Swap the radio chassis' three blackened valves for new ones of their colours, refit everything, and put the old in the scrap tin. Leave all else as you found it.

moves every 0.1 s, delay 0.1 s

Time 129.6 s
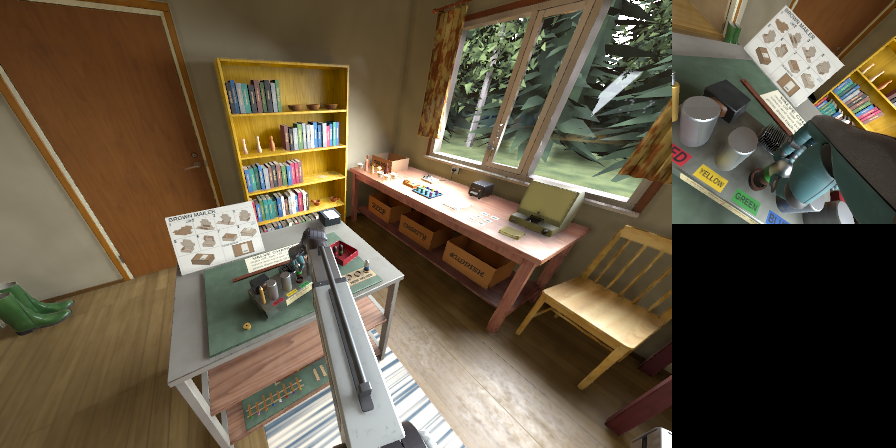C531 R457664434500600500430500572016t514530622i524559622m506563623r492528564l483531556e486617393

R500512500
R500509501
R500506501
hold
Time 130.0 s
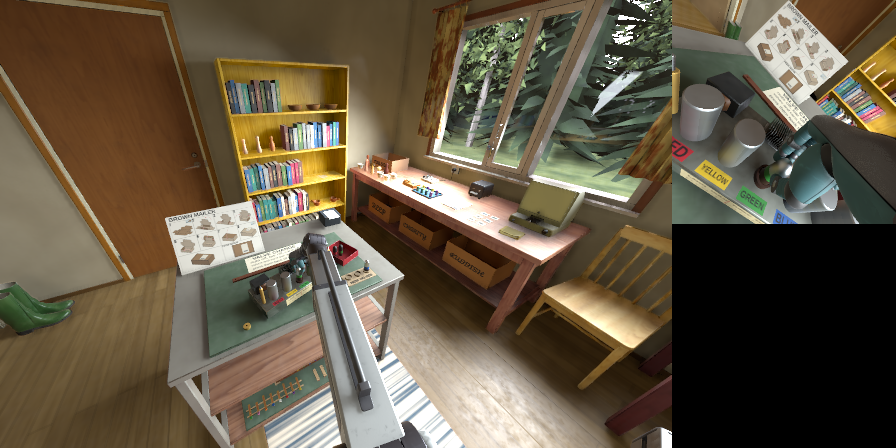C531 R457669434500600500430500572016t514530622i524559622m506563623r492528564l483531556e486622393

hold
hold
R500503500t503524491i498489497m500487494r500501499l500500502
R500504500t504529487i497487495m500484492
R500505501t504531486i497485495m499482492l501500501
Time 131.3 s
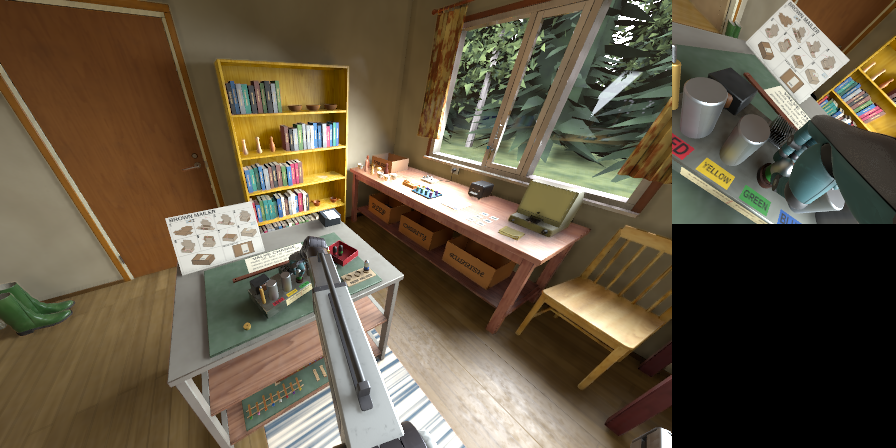C530 R456671435499600501431499572014t514531621i524558622m504562623r492529564l483531557e485625393

R501505501
R501502501
R501499500
R501498500
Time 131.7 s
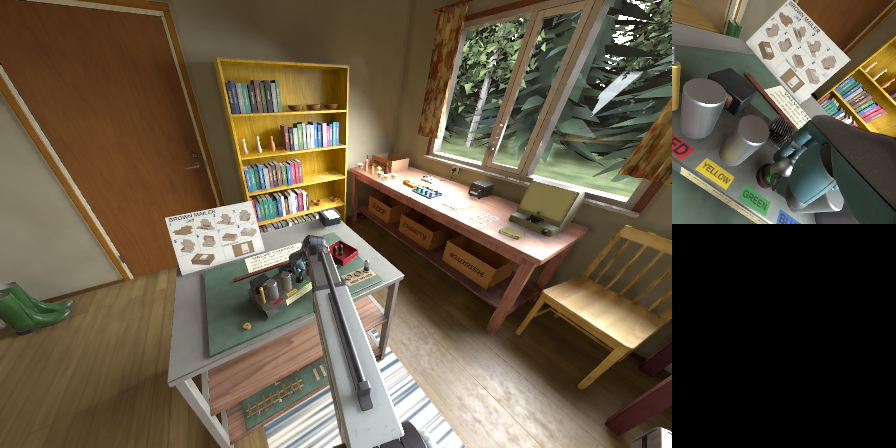C531 R457671434500600500430500572014t514531621i524558622m504562623r492529564l483531557e485624393

hold
hold
Rt502516495i498492498m501491497
Rt500501500i500501500m500500499r500500501l501500500
Rt500499500m500501500r500499500l501500500
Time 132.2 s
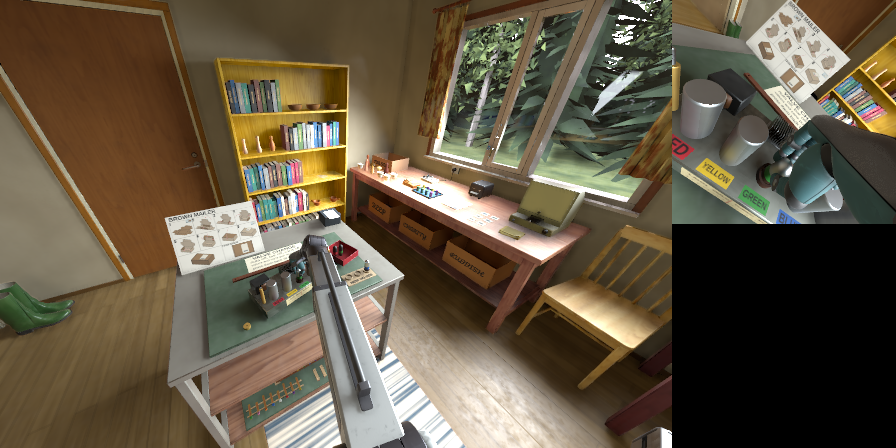C531 R457670434500600500430500572016t514530622i524559622m504563624r492529564l483531557e486623392

Rr500500499l499500500
Rt500500499i500501500m499500500r500500499l499500500
Rt500500499m500501499
Rt500496499i500505500m500504499r500500501l501500501
Rt500493500i500511500m501508499r499501506l500500507
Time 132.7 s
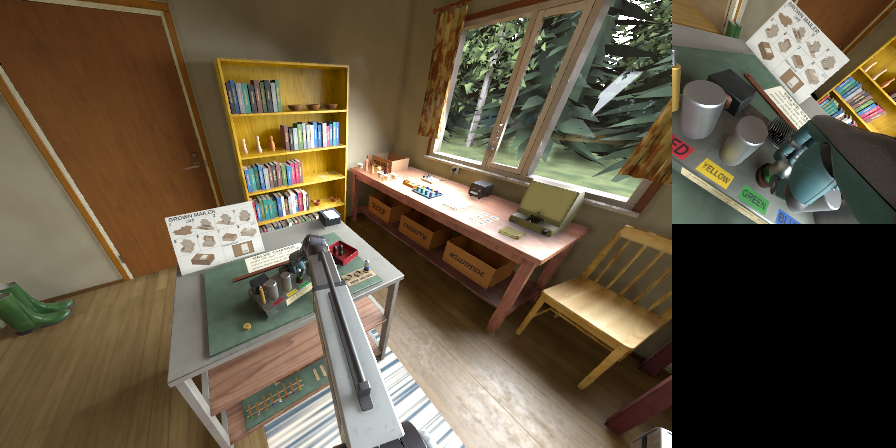C531 R457670434500600500430500572020t514528621i524561623m504565624r492529564l483531556e486623392

Rt500492501i500513500m501509500l500500505
R500501501t501496501i500509500m502505500l499500507
R500496501r500501503l500499506
R500489501i500500499r500501503l500500506
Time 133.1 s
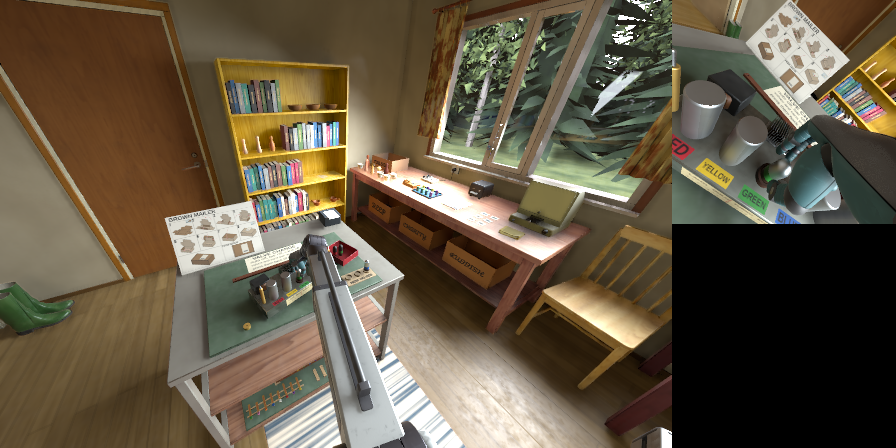C531 R457670434500600500430500572037t514521622i524574624m505574623r492530570l482531562e486623393

R501482500r500501503l500501505
R502479499m500501500r499501503
R506482497t500496500i500504500m500504500r499501503
R512487495t500493500i500507500m500507500r500500502l500501502
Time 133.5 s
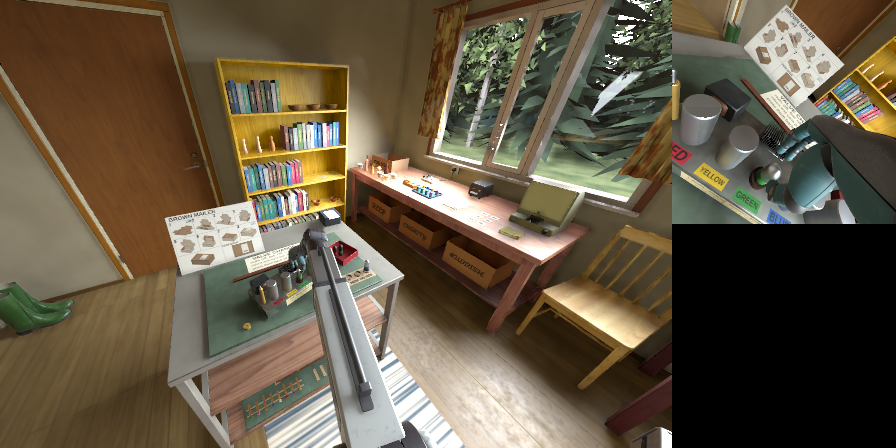C531 R457662434500600500430500572037t515521622i524573623m506574623r492531575l482531568e486617392

R518495492t500493500i500507500m500507500r500500502l501501502
R522502489t500495500
R527508487l501500502
R531513485l500500501
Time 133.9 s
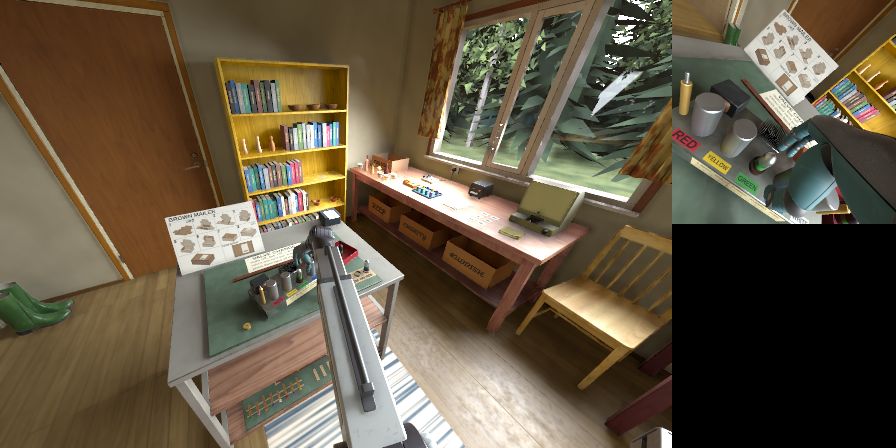C531 R465659430500600500430500572051t515515622i524581623m506581623r491531578l482532570e492614388

R534517484
R533518484
R524514488
R515509493
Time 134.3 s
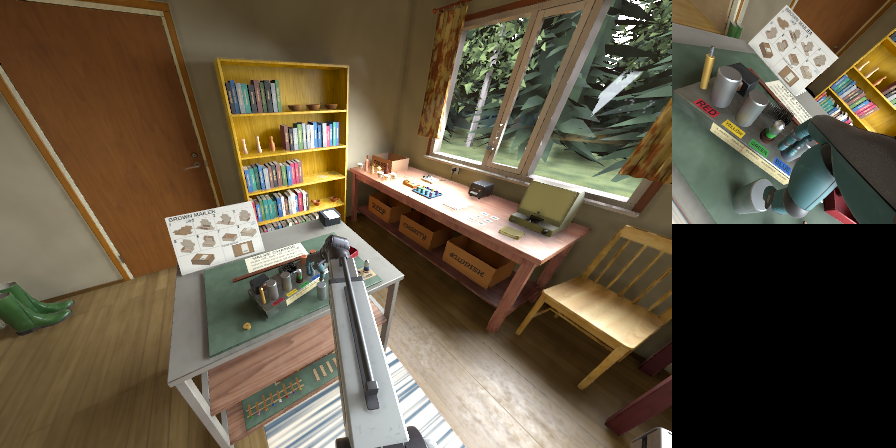C531 R479665423499600500430499572053t515514622i524581623m506582623r491532578l482532570e504619381

R507505497
hold
hold
hold
R500502501
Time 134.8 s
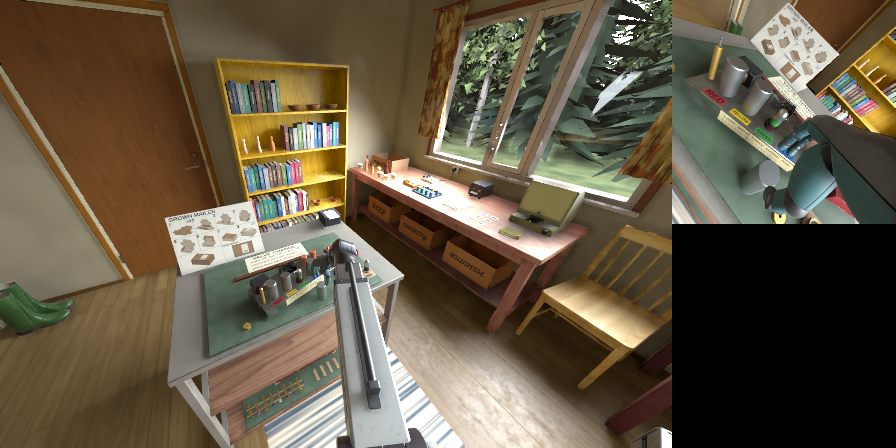C531 R483667421500600500430500572053t515514622i524581623m506582623r491532578l482532570e507621379

R500503501
R500507501
R500513500
R500519500
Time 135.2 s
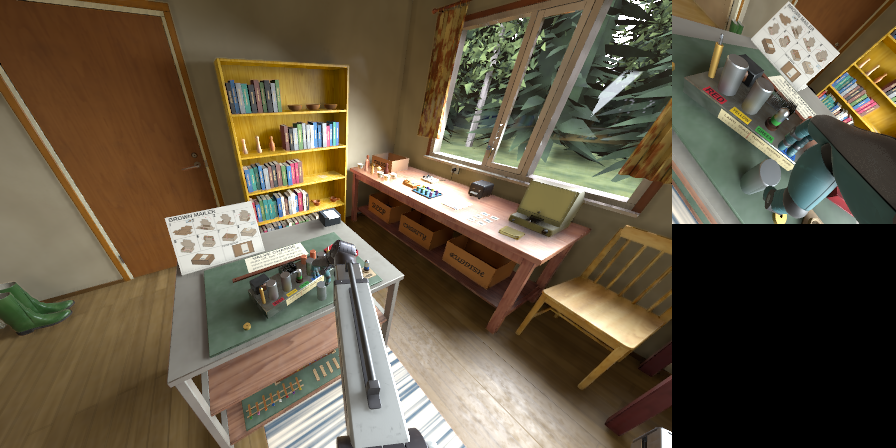C531 R483669421500600500430500572053t515514622i524581623m506582623r491532578l482532570e507621379

R499522501t500502500i500498500m500498500
R499520501t500505500i500495500m500495500
R500514500
R500508500i500495500m500495500
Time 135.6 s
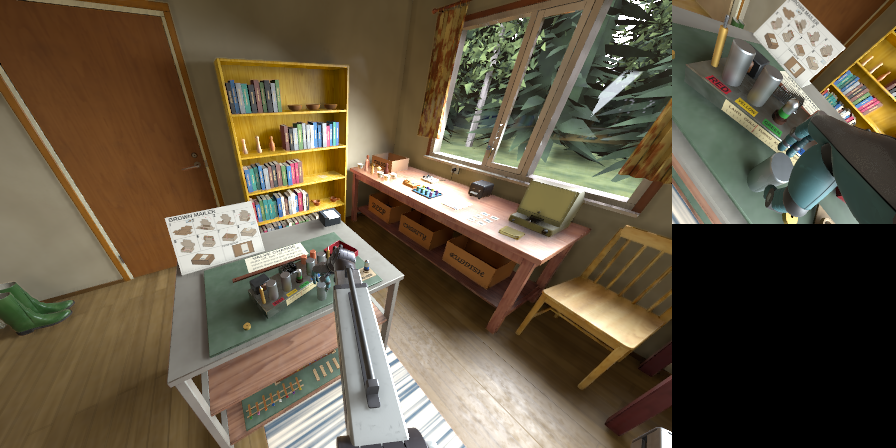C531 R483676421500600500430500572047t515516622i524578623m506579623r491532578l482532570e507628379

R500504501i500495500m500495500
Ri500495500m500495500
Rt500501500i500495500m500495500
Rt500503500i500495500m500495500
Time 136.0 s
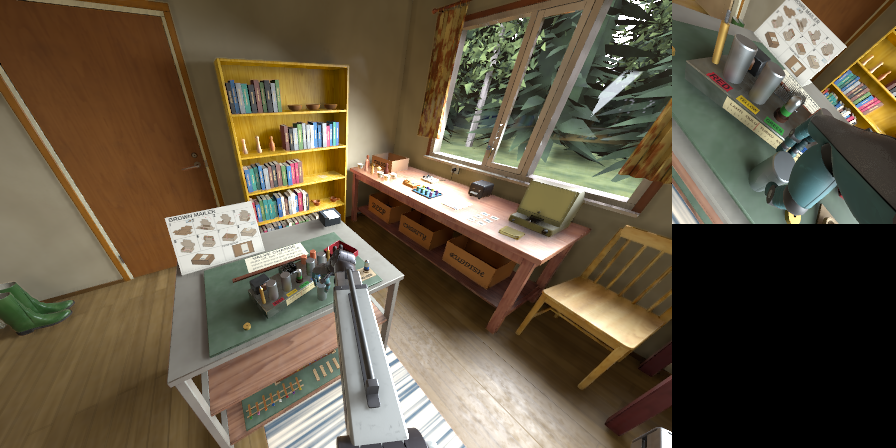C531 R483678421500600500430500572039t515519622i524572623m506573623r491532578l482532570e507629379

Rt500505500i500495500m500495500
Rt500501500i500498500m500499500
Rt500508498i499497499m500497498r500499498l501500499
Rt501516496i498493498m500493497r500499496l501499497
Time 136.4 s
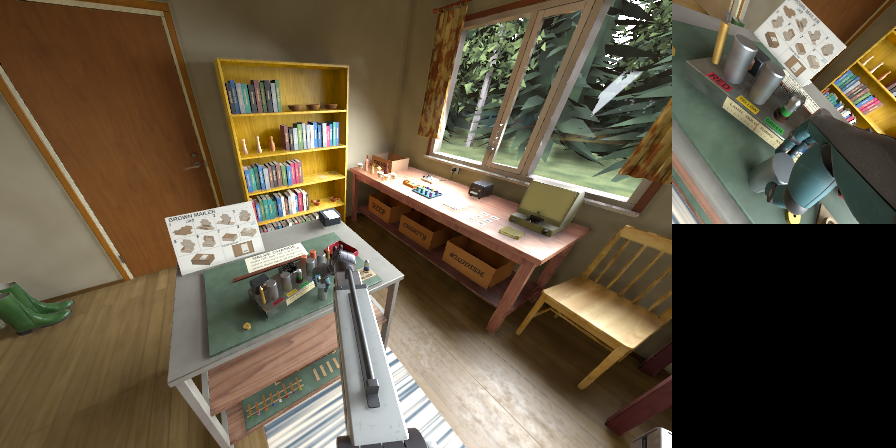C531 R483678421500600500430500572036t515519622i524569623m506570623r491532578l482532570e507629379

Rt502522494i498490498m500490496l502499496
Rt502520495m500490497r500499496l502499496
Ri499490498m500489497r500499496l502500496
Rr500499496l501500496
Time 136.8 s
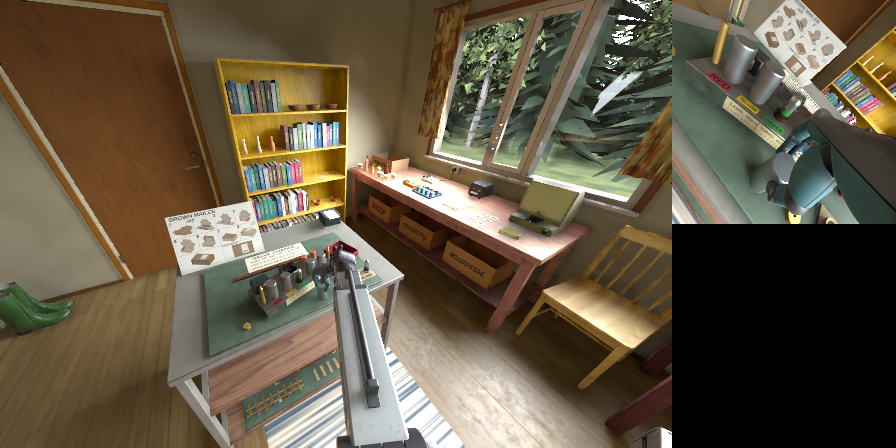C531 R483678421500600500430500572033t515521622i524569623m506570622r491530574l483531566e507629378

Rr500499496l501499496
R500496501r500499496l501499496
R499488501r500499496l501500497
R498479501t502520494r500499496
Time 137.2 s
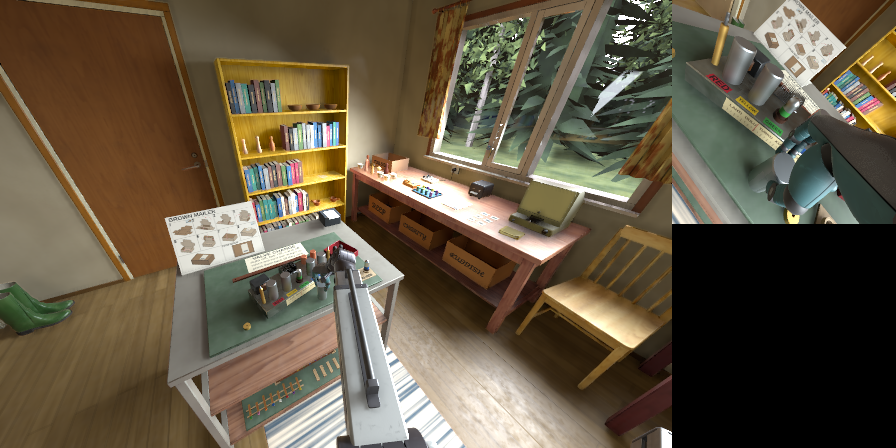C531 R483676421500600500430500572033t515521622i524568623m506569623r492529570l484530560e507629379

R497472502r500499496l500501498
R494470504
R491472506r500500496l500501498
R488473508
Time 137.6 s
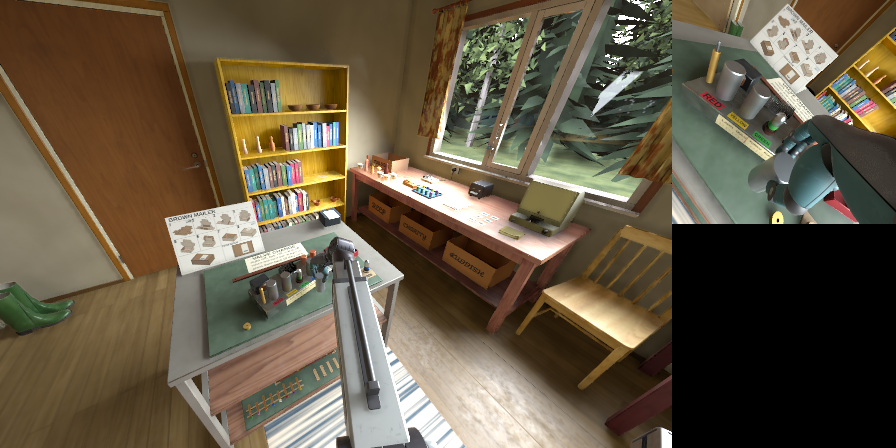C531 R481663422500600500430500572033t515521622i524568623m506569623r492528567l483531558e506619379

R484474509
R481477510
R479480512r500501498
R476483513
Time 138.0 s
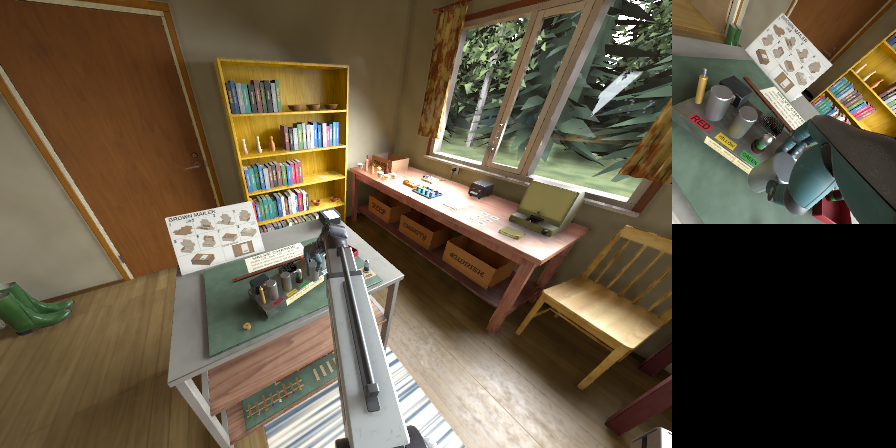C531 R474652425500600500430500572033t515521622i524568623m506569623r492528565l483531556e501609383

R475485514
R473487515
R474490515
R478493512500500500500
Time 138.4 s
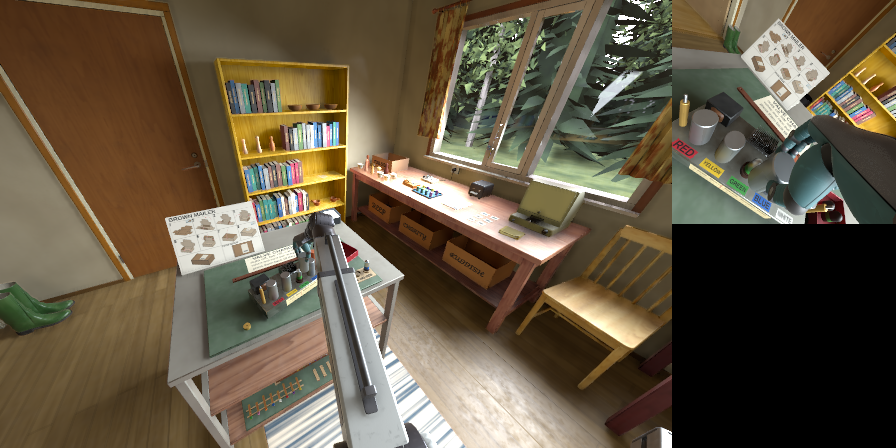C531 R463645431500600500430500572033t515521622i524568623m506569623r492529564l483532556e491603390

R485496508
R492499504
R498501502
hold
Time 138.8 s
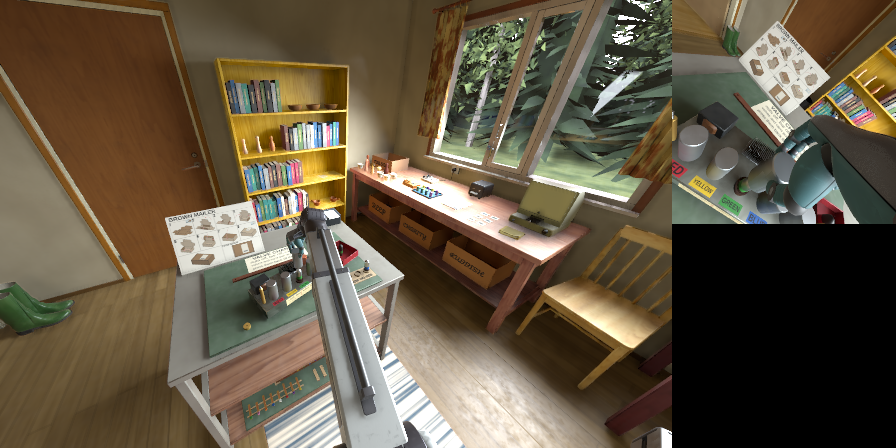C531 R457643434500600500430501572033t515521622i524568623m506569623r492529564l483532556e485600394

hold
R500507501
R500514501
R499521501
R499527501
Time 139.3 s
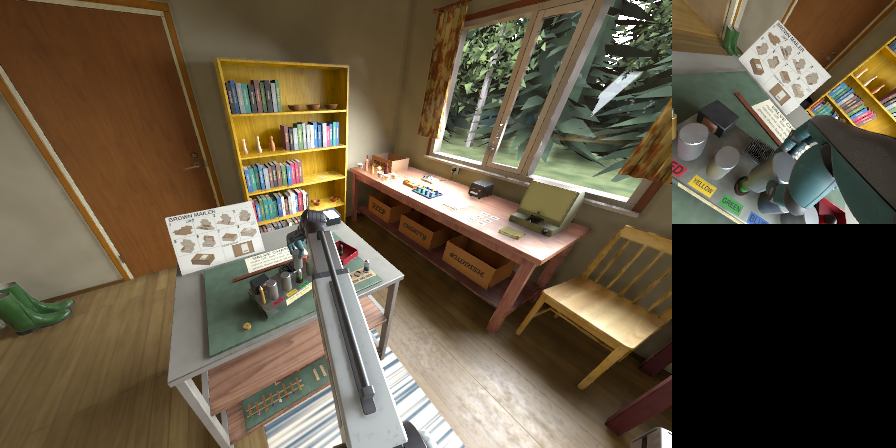C531 R457645434500600500430500572033t515521622i524568623m506569623r492529564l483532556e485603394

R500532501
R500532501
R500526501
R500520500
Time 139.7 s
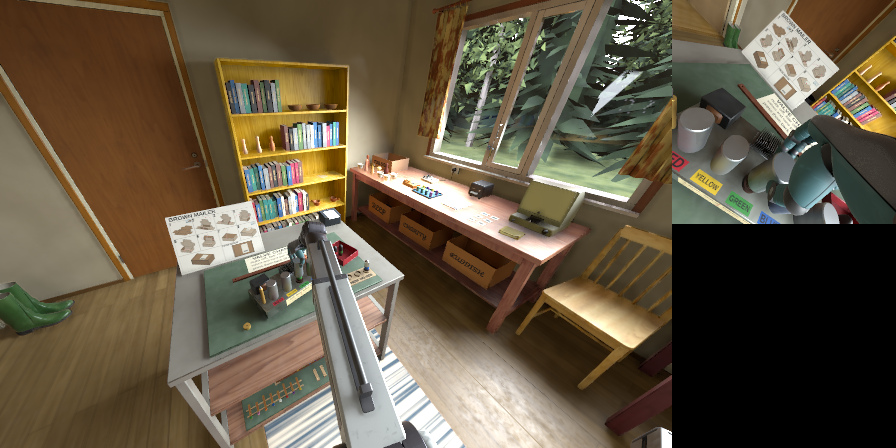C531 R457658434500600500430500572033t515521622i524568623m506569623r492529564l483532556e485613394

R501514500
R500510501
R500506501
hold
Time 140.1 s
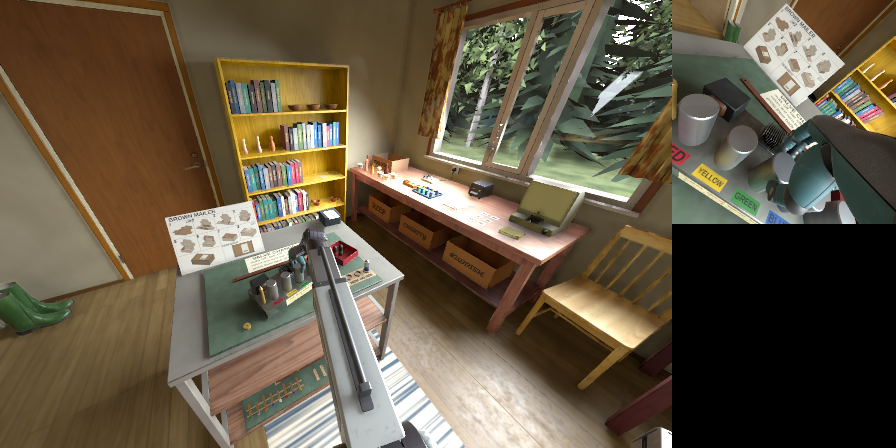C531 R457664434500600500431500572033t515521622i524568623m506569623r492529564l483532556e485618393

hold
hold
R500502500t503530490i498485497m499484494l501499502
R500503500t505539483i498480494m499479491
R500504501t505540483i497479494
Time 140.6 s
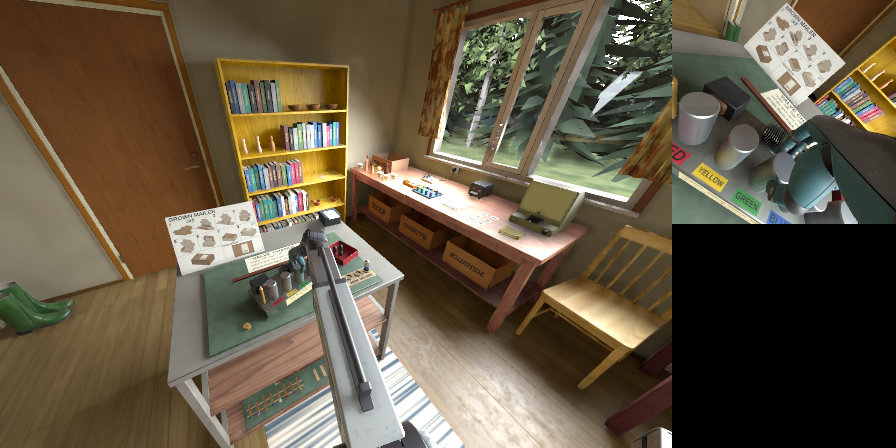C531 R457665434500600500431500572032t515521622i524568623m506569623r492529564l483531556e485618393

R500505501t505541482i497478494m499477490l500500501
R500508500
R500510500
R500513501
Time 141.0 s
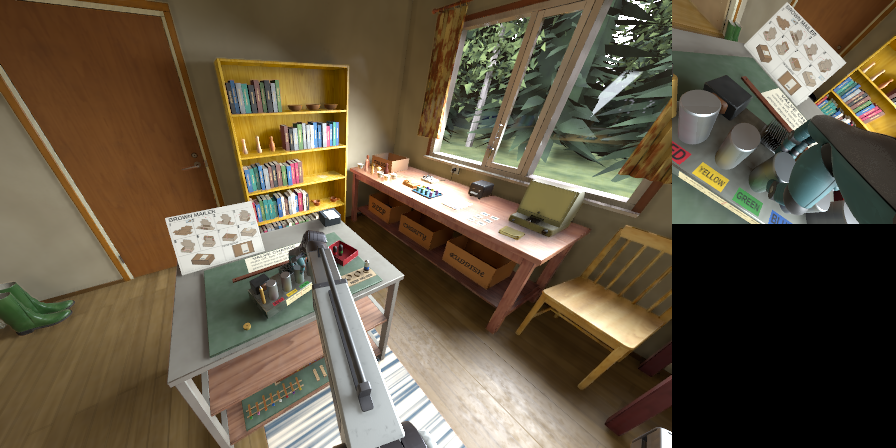C531 R457666434500600500431500572031t515522622i524568623m505569623r492529564l483531557e485620393

R500517501
hold
hold
R501511501
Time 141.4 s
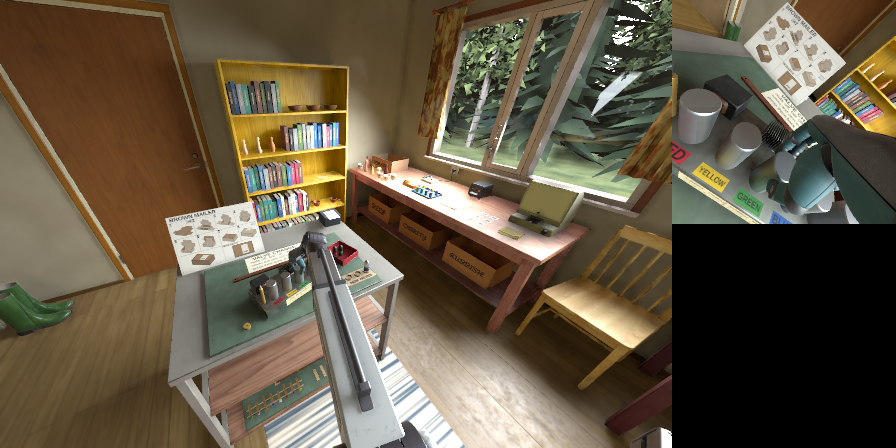C530 R456667435500600501431499572031t515522622i524567623m505569623r492529564l483531557e485621394

R501507501
R501503501
R501500500
R501500500
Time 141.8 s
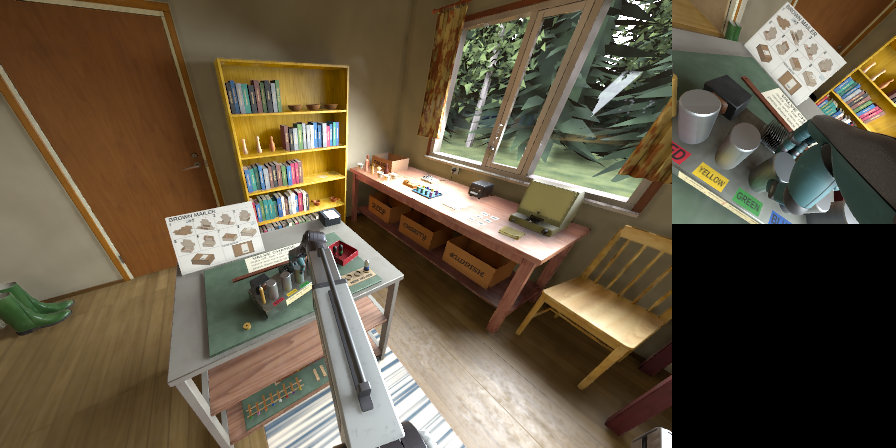C531 R457666435500600500430500572031t515522622i524567623m505569623r492529564l483531557e485620394

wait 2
Rt502522493i498488497m500488496r500500499
Rt500499500i500499500m500499500r500500499l499500500
Ri500501500m500501500r499500500l500500499
Rr499500500l501500500
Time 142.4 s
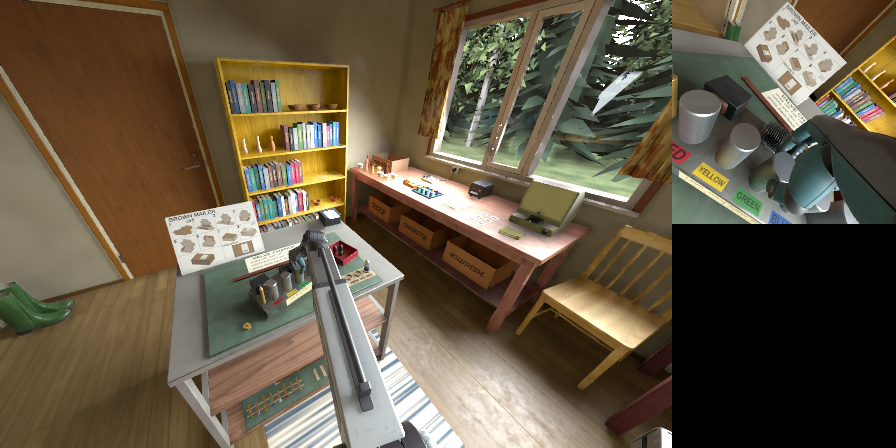C531 R457666434500600500430500572033t515522622i524569623m505570623r492529564l483531557e485619393

Rt500500499i500500499m500500499r500500501l501500500
R500501501m500500499r501500500
Rt500496500i500504500m500504500r500500501l500500501
Rt500494500i499509500m500508500r500501506l500500506
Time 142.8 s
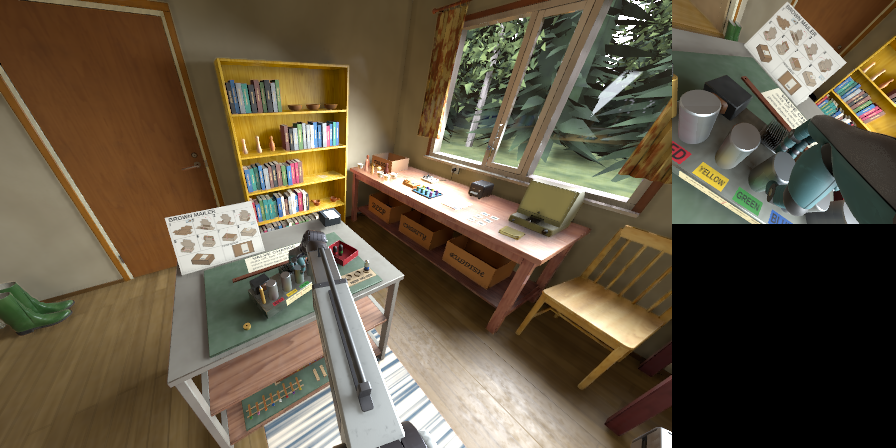C531 R457666434500600500431500572037t515520621i525571623m505572623r492529565l483531556e485619393

Rt500492500i499512500m501510500r499501507l500499507
R500500500t500495500i499508500m501507500r500501504l500501507
R500495500t500498501m501503500r500501503l500501504
R500490501r500501503l500501503
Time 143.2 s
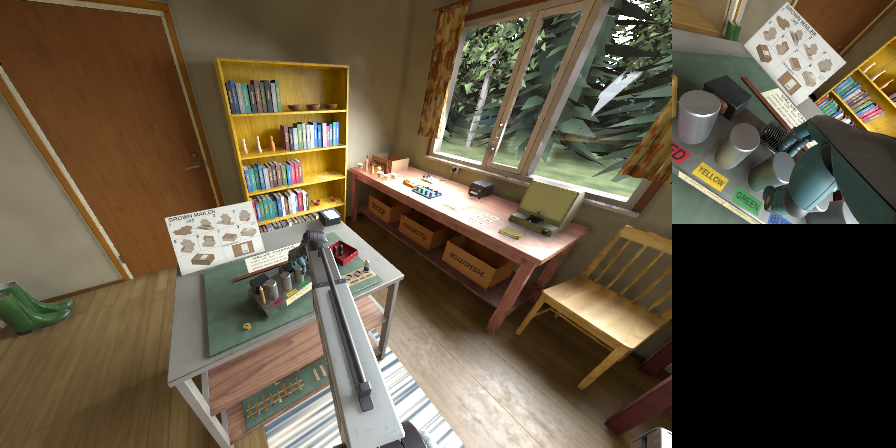C531 R457665434500600500431500572054t516513621i524582623m506581623r492530571l482530563e485619393

R501484502t500501500i500499500
R504480504r499501503l500501502
R509483509r499501503l500501502
R514489514l500501502
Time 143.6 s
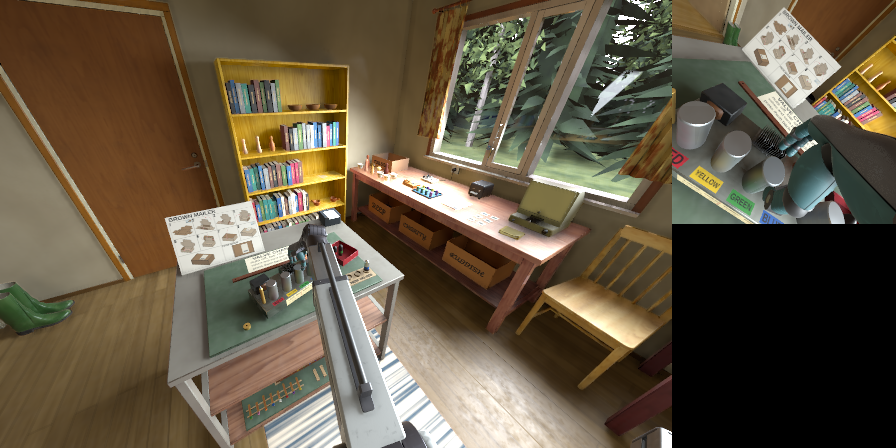C531 R458658435500600500431500572054t515513622i524582623m506582623r492531574l482531566e486613394

R520496519r500500502l500501502
R523500522l500501502
R519502519
R513503513l500500503
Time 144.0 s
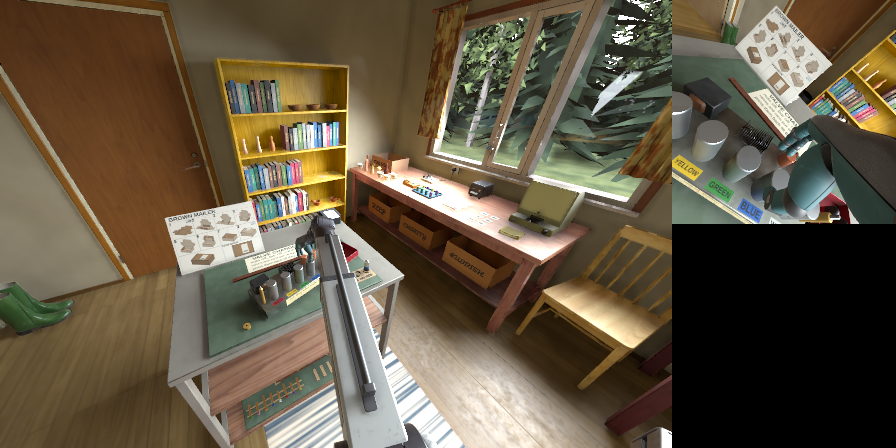C531 R466655442500600500430500572053t515513622i524582623m506582623r491532577l482533568e492610401

R506503506
Rl500500501
Rl500500501
hold
hold
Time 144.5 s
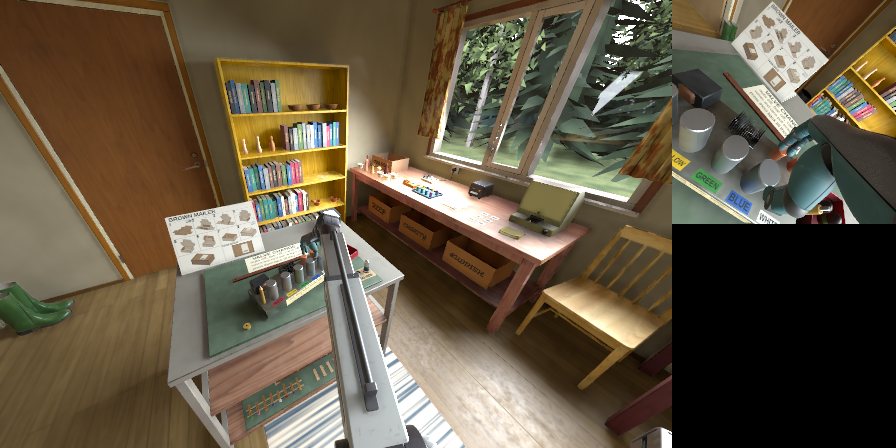C531 R469655446500600500430500572053t515513622i524582623m506582623r491532578l482532570e495610404

R500507500
R500513500
R499519501
R499522501t500501500i500499500m500498500
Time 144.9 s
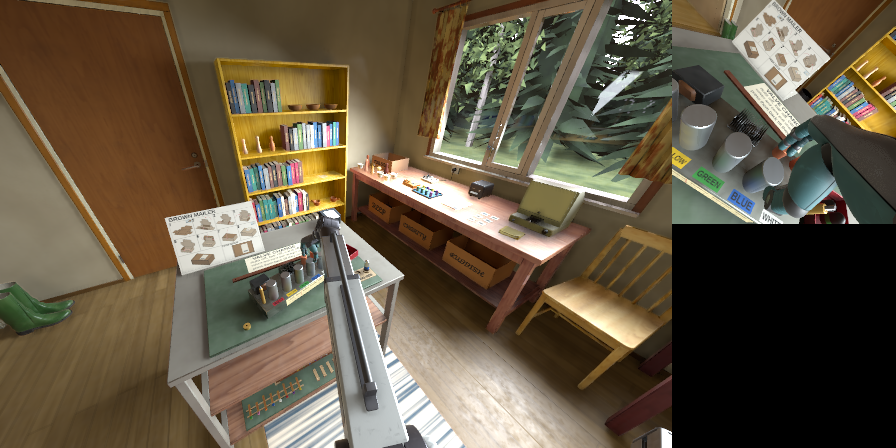C531 R469658445500600500430500572053t515513622i524581623m506582623r491532578l481532570e495613404

R500520500t500504500i500495500m500495500
R500514500m500495500
R500508500t499504500i500495500m500495500
R500504501i500495500m500495500
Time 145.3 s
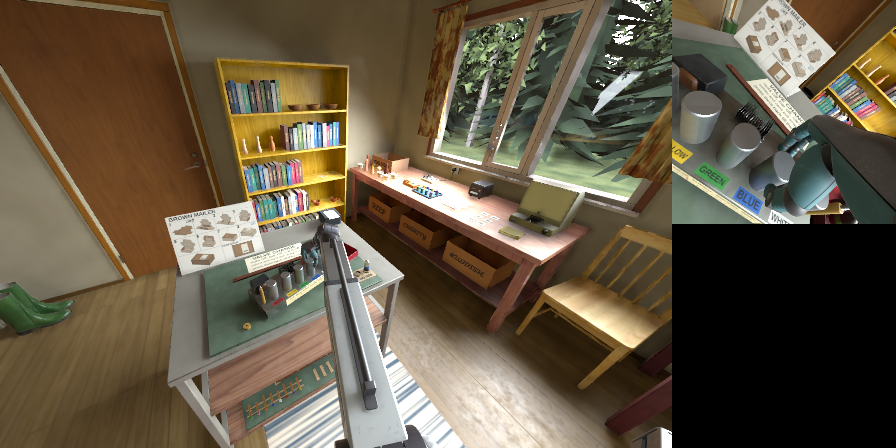C531 R469665445500600500430500572046t516517622i524577623m506577623r491532578l481532570e495619404

Ri500495500m500495500
Rt500502500i500495500m500495500
Rt500502500i500494500m500497500
Rt500504500i500499500m500500499
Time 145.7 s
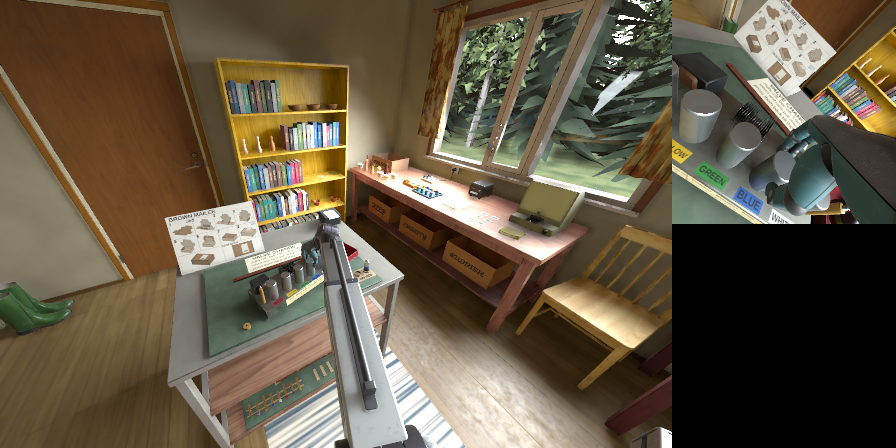C531 R469666446500600500430500572039t515519622i524572623m506573623r491532578l481532570e495619404

Rt500505500
Rt500505500
Rt501506499i499494499m500496499l501500500
Rt502519494i499486497m500489497r500499496l501499497
Rt503531488i498479495m500482494l502499496
Rt504535485i497478494m499481493r500499496
Rt504536484i497477494m499480493r500499496l502500496
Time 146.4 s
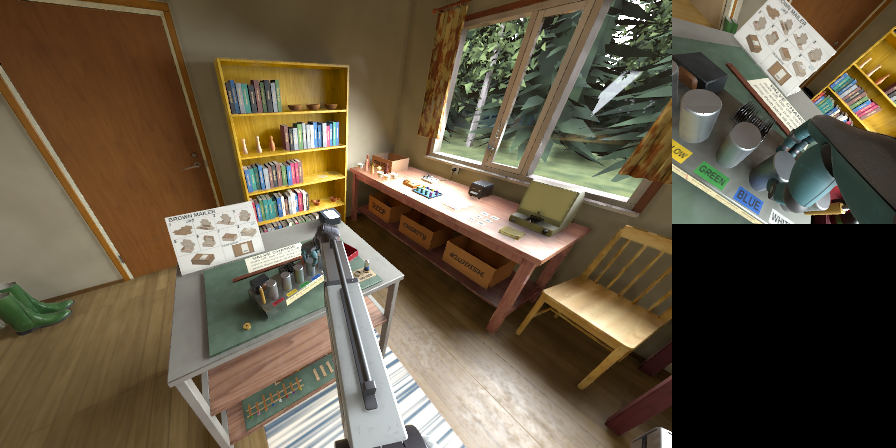C531 R469666446500600500431500572032t516524622i524570623m506572622r491531575l482531567e495619404

Rt504537482m499480492r500499496l502500496
R500498500r500499496
R500494500r500499496l501499496
R500489500i496477493r500499496l500499496
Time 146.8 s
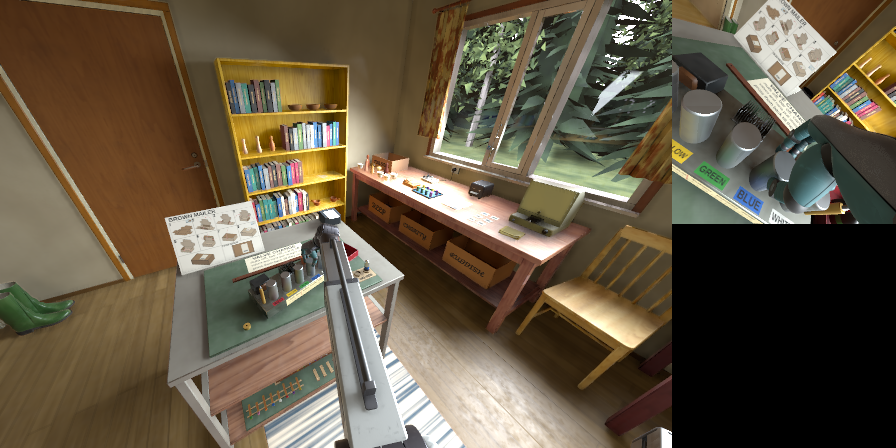C531 R469665445500600500431500572032t516524622i525570623m505571622r492530572l484531563e495619404

R501487500
R500490501t504537483r500499496l500500497
R500491501
Rr500500496
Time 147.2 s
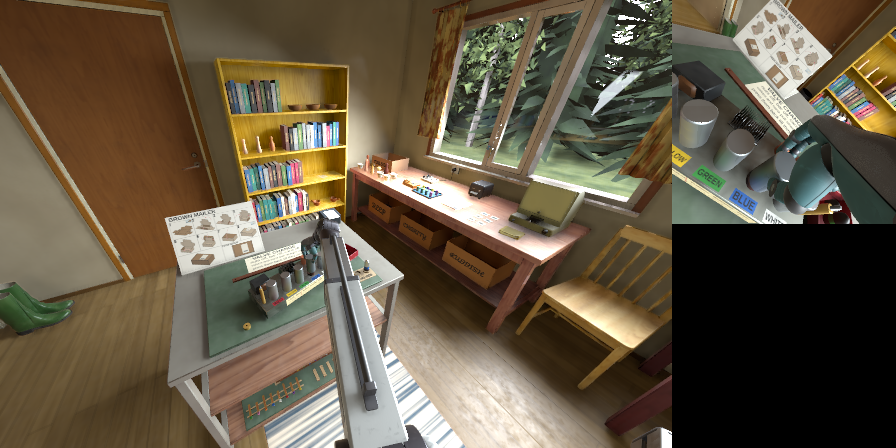C531 R469660446500600500430500572031t515524621i523569623m505571622r492528568l483530558e495615404

R500500500
hold
Rt504537483i498478494r500500497l501501500
R500500501t503534485i498480495m501482493
R500495501t503530488i499482496m501484495
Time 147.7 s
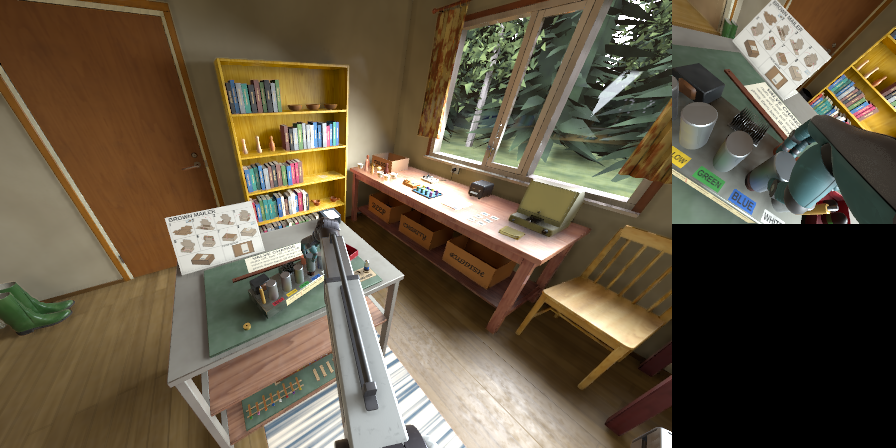C531 R469659445500600500430500572031t515524621i523569623m505571622r492528565l483531557e495614404

R500489501t502526490i499484496m500486495
R500479500t502524492i498486497m500487496l500500501
R500471500t503522493i498487497m499487496
R501472499t504521493i498488497m500488496
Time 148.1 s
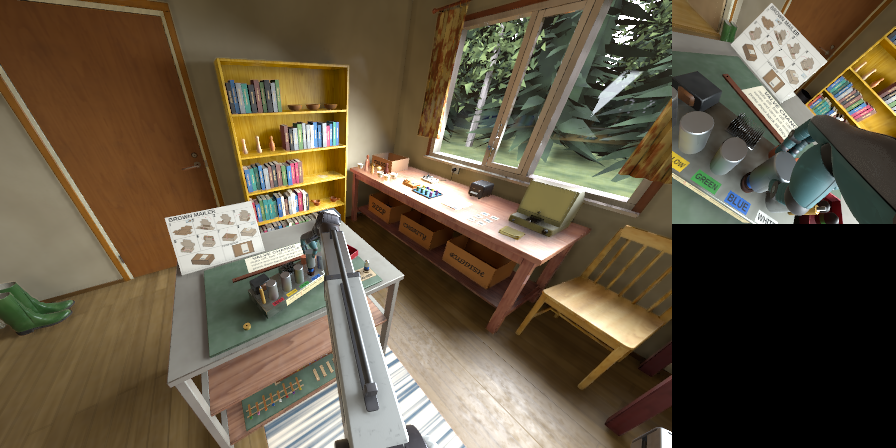C531 R469651445500600500431500572032t513523621i524569623m506572623r492528564l483531556e495609404

R503478497t504521494m500489497
R506487493t504520494i498489498m500490497
R509497490
R511507487t503520494m499491497
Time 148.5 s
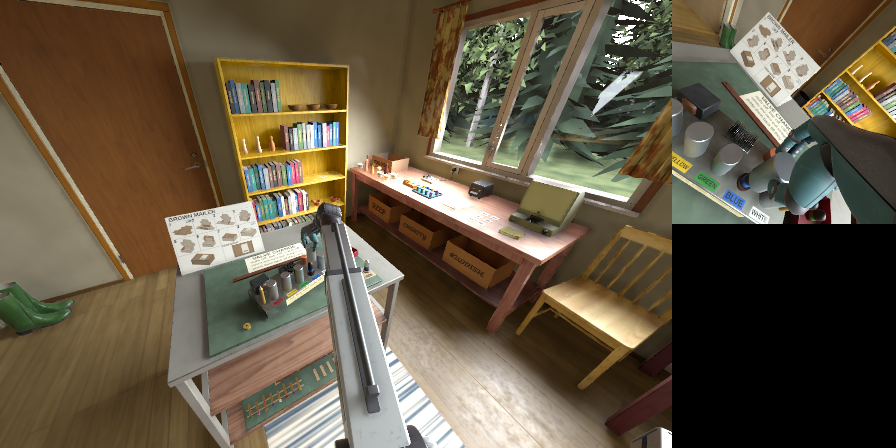C531 R471643443500600500431500572033t514523621i525569623m506571623r492528564l483531556e496600402

R513516484
R515526480
R518534478t503519495i498489498m500491497
R519538477
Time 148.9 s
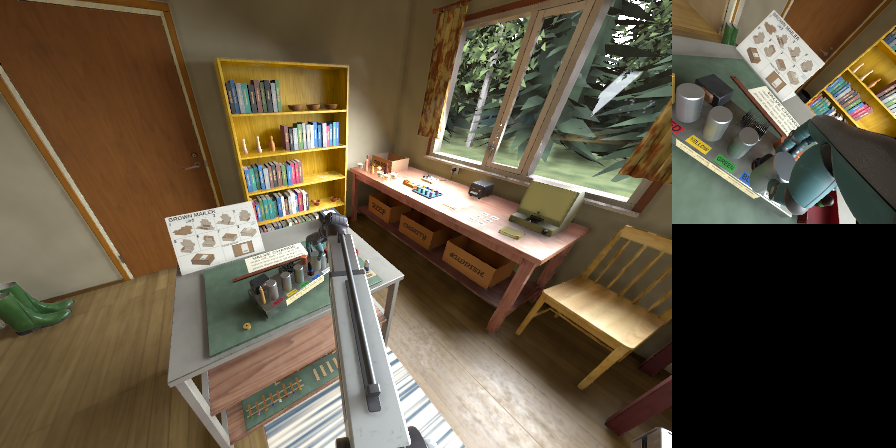C531 R477651435500600500430500572033t514523621i524570623m506571623r492528564l483531556e501606395

R518540478
R515539482
R511537487
R505532493
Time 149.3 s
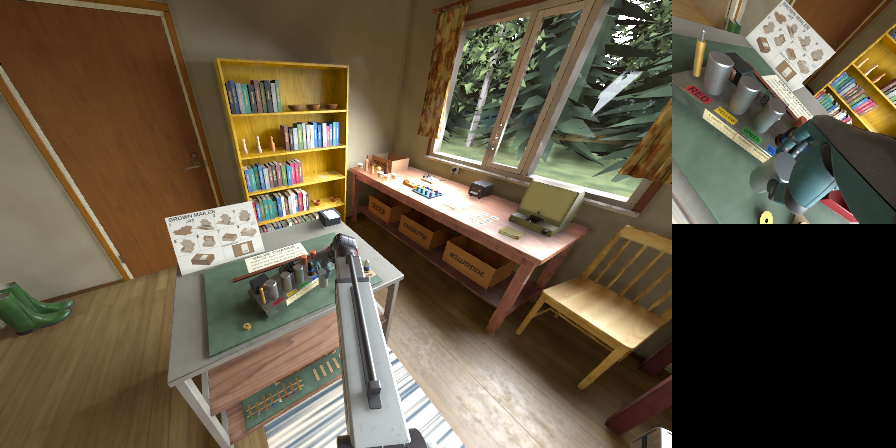C531 R484667426500600500430500572033t515523622i524570623m506571622r492528564l483531556e508619385

R502526498
R500518500
R500512500
hold
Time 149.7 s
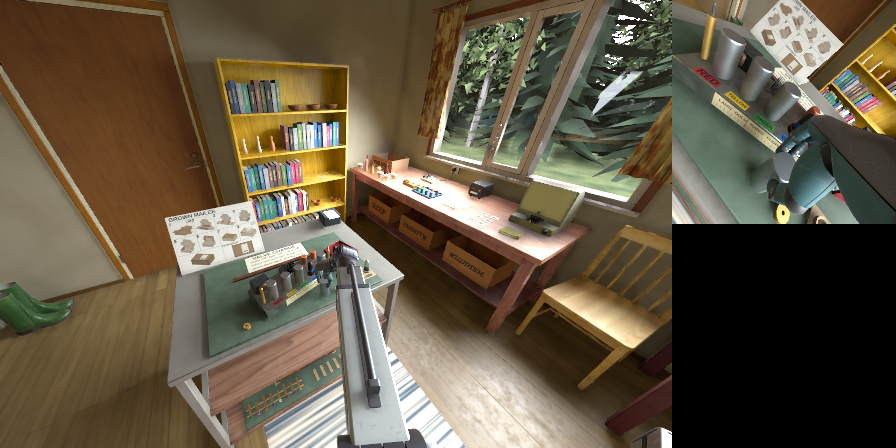C531 R485677425500600500430500572033t515523622i524570623m506571622r492528564l483531556e509628383

R500502501
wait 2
Rt501514496i499492498m500494498
Rt500505499i500497500m500498500r500500499
Rt500499500i500501500m500501500r500500501l500501500
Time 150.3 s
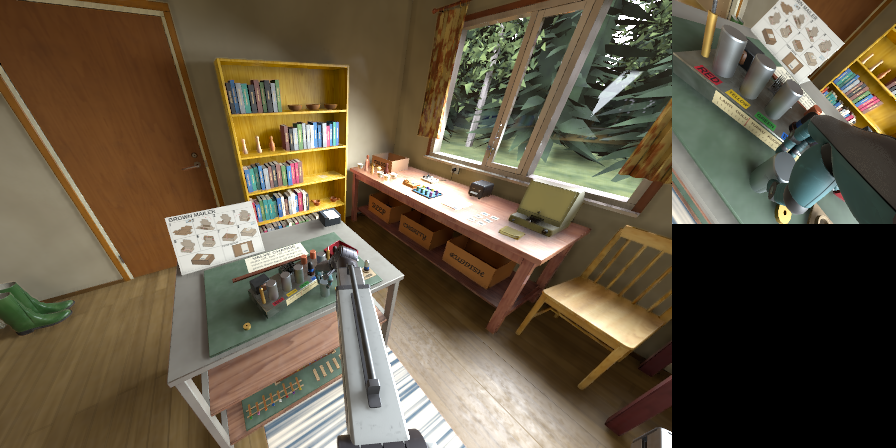C531 R485678425500600500430500572033t515522622i524570623m506571622r492528564l483531556e509629383

Rr499500500l500500499
Rt500499500i500501500m500501500r500500499l500499500
Ri500501500m500501500r500500499l500499500
Rt500497500i500503500m500503500
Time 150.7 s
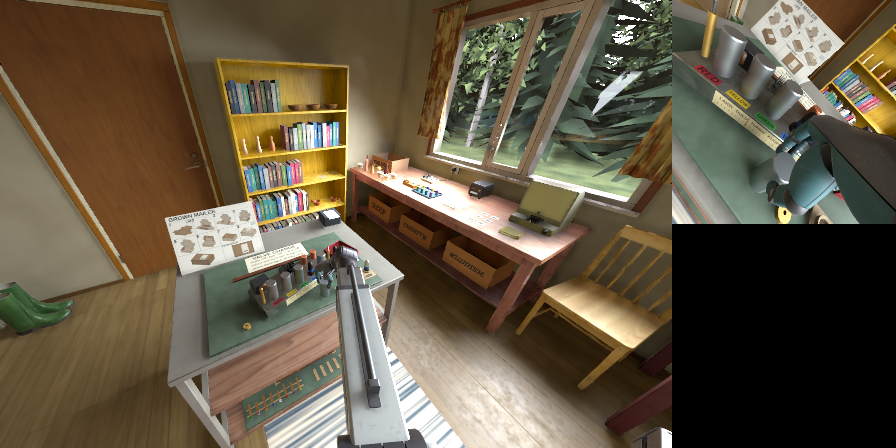C531 R485678425500600500430500572037t515520622i524571623m506573623r492528564l483531556e509629383

Rt500494500i500508500m500506500r500500503l500500505
Rt500493500i499510500m500509500r500501506
R500501501m500506500l500501510
R500496501r499502509l500501505
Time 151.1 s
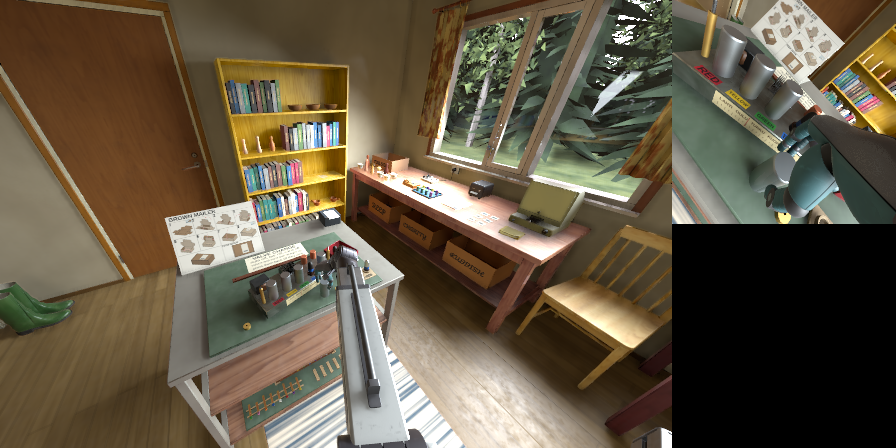C531 R485678425500600500430500572051t514515622i524580623m506580623r492529568l482531560e509629383

R500489501t501501500i500503500m501498500r499502509l500502509
R499481501t501504500i500498500m501495500r499502506
R497476503i500494500
R495476507t500504500i500492500m500495500
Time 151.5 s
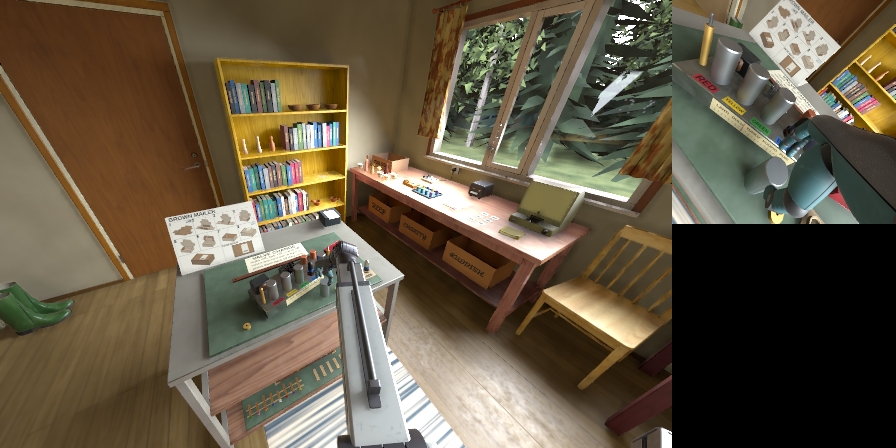C531 R485671425500600500430500572050t515515622i523582623m507579623r491531578l482532569e509625383

R493479510i500493500m500496500
R490484513l500500501
R487488516
R484491520t500502500
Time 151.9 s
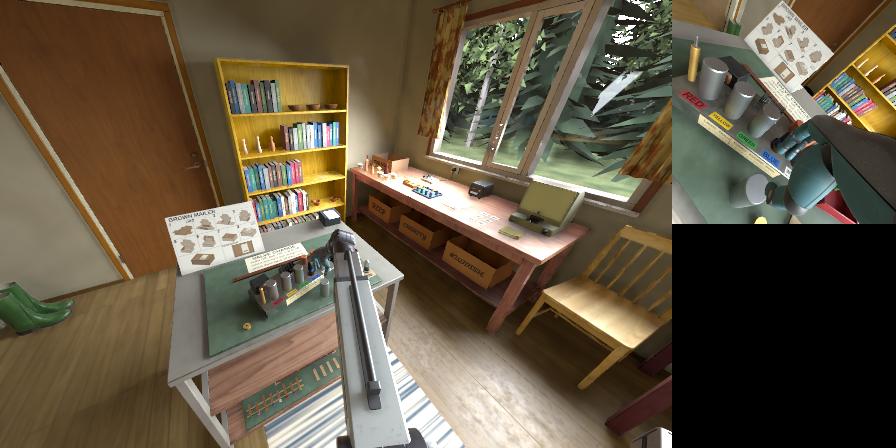C531 R482662430500600500430500572040t515518622i523574623m507574623r491532578l482532570e507617387

R481494524t500499500
R478497527t500504499i500497499m500497499r500499499
R478499528t500503500i500500499m500499500r500500499
R483501523i500501500
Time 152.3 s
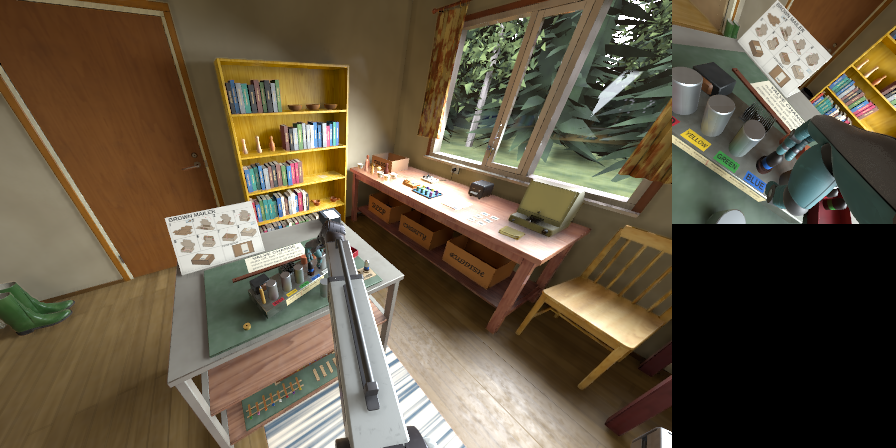C531 R473659440500600499430501572037t515520622i523572623m507572622r491531578l482532570e500614397

R488502515
R494502507m500501500
hold
hold
